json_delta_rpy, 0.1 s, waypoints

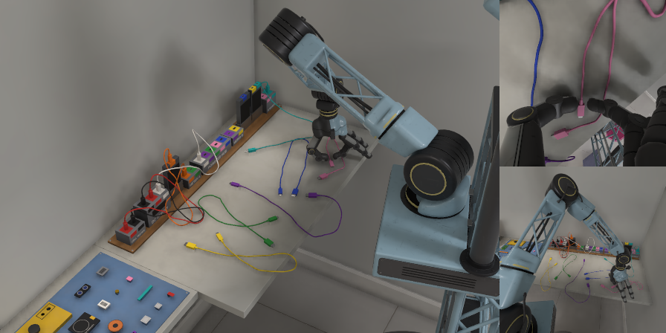R 396 -488 831, -10 1 -100, -93 -37 9, 13, tips 0 -20 158, 30 125 156, 0 17 160, -30 124 157. Base. Camera 116 1435 2290, 22 -76 -61, -96 -27 -2

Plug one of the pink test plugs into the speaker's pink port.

{"arm": {"position": {"x": 0.4, "y": 0.1, "z": -8.4}, "rotation": {"roll": -0.1, "pitch": 0.0, "yaw": 0.0}, "thumb": {"thumb_x": 0.0, "thumb_y": -0.3, "thumb_z": 0.1}, "index": {"index_x": 0.0, "index_y": -0.1, "index_z": 0.1}, "middle": {"middle_x": 0.0, "middle_y": 0.3, "middle_z": 0.2}, "ring": {"ring_x": 0.0, "ring_y": 0.1, "ring_z": -0.1}}, "base": {"forward": 0.5, "left": 0.0, "turn_left": 0.0}}
